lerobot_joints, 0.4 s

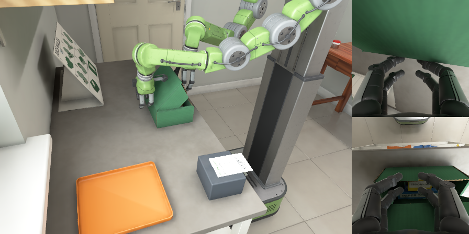R joints -27 -25 65 72 129 130 69, 449 -36 956, 18 0 -98, 1 100 0, 32, tips 18 -24 146, 18 24 147, -18 24 147, -18 -24 147. L joints -11 37 14 47 162 114 65, 632 0 931, 0 -34 -94, 2 94 -34, 25, tips 18 21 147, 18 -20 147, -18 -21 146, -18 20 146. Torso joints 792. Base. Camera 814 882 1506, -28 -75 -59, -94 33 3
{"right_j1.pos": -26.6, "right_j2.pos": -25.2, "right_j3.pos": 65.3, "right_j4.pos": 72.4, "right_j5.pos": 128.6, "right_j6.pos": 129.5, "right_j7.pos": 69.1, "right_grip.pos": 25, "right_thumb_x.pos": 18.2, "right_thumb_y.pos": -23.7, "right_thumb_z.pos": 146.4, "right_index_x.pos": 18.4, "right_index_y.pos": 23.9, "right_index_z.pos": 146.9, "right_middle_x.pos": -18.4, "right_middle_y.pos": 24.5, "right_middle_z.pos": 146.7, "right_ring_x.pos": -18.4, "right_ring_y.pos": -24.5, "right_ring_z.pos": 147.0, "left_j1.pos": -11.5, "left_j2.pos": 37.1, "left_j3.pos": 13.6, "left_j4.pos": 46.6, "left_j5.pos": 162.2, "left_j6.pos": 113.8, "left_j7.pos": 64.6, "left_grip.pos": 20, "left_thumb_x.pos": 18.1, "left_thumb_y.pos": 20.5, "left_thumb_z.pos": 146.8, "left_index_x.pos": 18.4, "left_index_y.pos": -20.3, "left_index_z.pos": 147.1, "left_middle_x.pos": -18.4, "left_middle_y.pos": -20.8, "left_middle_z.pos": 146.4, "left_ring_x.pos": -18.4, "left_ring_y.pos": 20.0, "left_ring_z.pos": 146.3, "t1.pos": 792.4, "forward.pos": 0.0, "left.pos": 0.0, "turn_left.pos": 0.0}

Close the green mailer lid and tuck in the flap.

{"right_j1.pos": -26.6, "right_j2.pos": -25.2, "right_j3.pos": 65.4, "right_j4.pos": 72.2, "right_j5.pos": 128.5, "right_j6.pos": 129.7, "right_j7.pos": 69.0, "right_grip.pos": 26, "right_thumb_x.pos": 18.3, "right_thumb_y.pos": -23.6, "right_thumb_z.pos": 146.5, "right_index_x.pos": 18.4, "right_index_y.pos": 24.1, "right_index_z.pos": 146.9, "right_middle_x.pos": -18.4, "right_middle_y.pos": 23.5, "right_middle_z.pos": 146.8, "right_ring_x.pos": -18.4, "right_ring_y.pos": -24.5, "right_ring_z.pos": 146.0, "left_j1.pos": -11.4, "left_j2.pos": 37.9, "left_j3.pos": 14.0, "left_j4.pos": 46.2, "left_j5.pos": 161.5, "left_j6.pos": 115.0, "left_j7.pos": 64.3, "left_grip.pos": 20, "left_thumb_x.pos": 18.8, "left_thumb_y.pos": 20.4, "left_thumb_z.pos": 146.8, "left_index_x.pos": 18.4, "left_index_y.pos": -20.5, "left_index_z.pos": 147.4, "left_middle_x.pos": -18.4, "left_middle_y.pos": -20.9, "left_middle_z.pos": 146.3, "left_ring_x.pos": -18.4, "left_ring_y.pos": 19.8, "left_ring_z.pos": 146.4, "t1.pos": 792.4, "forward.pos": 0.0, "left.pos": 0.2, "turn_left.pos": 0.0}
